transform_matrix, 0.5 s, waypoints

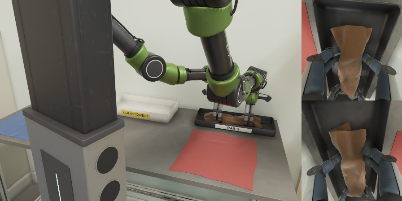R 707 -179 41, -4 -1 -100, -94 -33 4, 44, tips 0 -30 144, 12 30 146, -12 32 146. L 661 -47 40, -4 -2 -100, 94 33 -5, 43, tips 0 29 144, 12 -31 146, -12 -31 146. Base. Camera -423 -495 566, 72 58 -37, 63 -78 0
right matrix: 0.332 -0.942 -0.042 0.707 -0.943 -0.332 -0.013 -0.179 -0.002 0.044 -0.999 0.041; gripper: 0.044; thumb: 0.000 -0.030 0.144; index: 0.012 0.030 0.146; middle: -0.012 0.032 0.146
left matrix: -0.328 0.944 -0.044 0.661 0.945 0.327 -0.016 -0.047 -0.001 -0.047 -0.999 0.040; gripper: 0.043; thumb: 0.000 0.029 0.144; index: 0.012 -0.031 0.146; middle: -0.012 -0.031 0.146
base: 0.000 0.000 0.000

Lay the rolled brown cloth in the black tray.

right matrix: 0.330 -0.943 -0.042 0.707 -0.944 -0.330 -0.012 -0.180 -0.002 0.043 -0.999 0.034; gripper: 0.030; thumb: 0.000 -0.001 0.133; index: 0.012 0.006 0.139; middle: -0.012 0.006 0.139
left matrix: -0.328 0.944 -0.043 0.660 0.945 0.327 -0.017 -0.047 -0.002 -0.047 -0.999 0.033; gripper: 0.028; thumb: 0.000 -0.001 0.133; index: 0.012 -0.006 0.138; middle: -0.012 -0.005 0.138
